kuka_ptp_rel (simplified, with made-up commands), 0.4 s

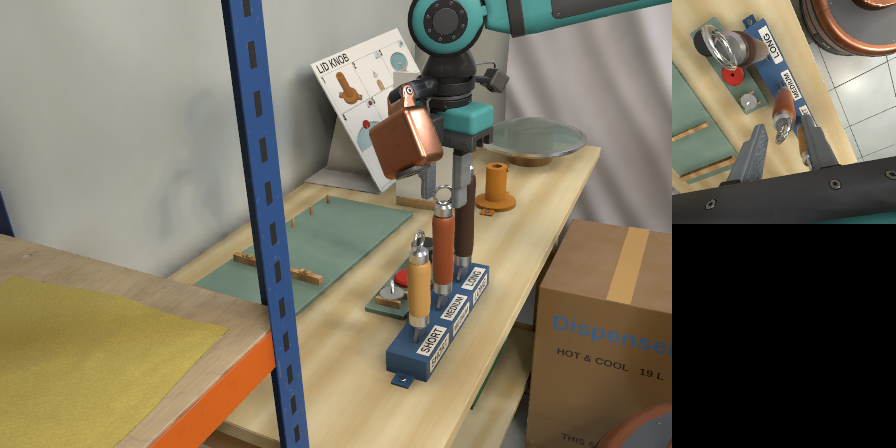R joints -35 -12 113 0 79 -56, 445 268 205, 1 0 -100, -100 -2 -1, 37. Camera -19 897 545, 66 -61 -44, -70 -71 -6

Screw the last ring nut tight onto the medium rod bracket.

PTP_REL {A1 -0.12, A2 0.06, A3 -0.03, A4 -0.19, A5 0.19, A6 -47.91}
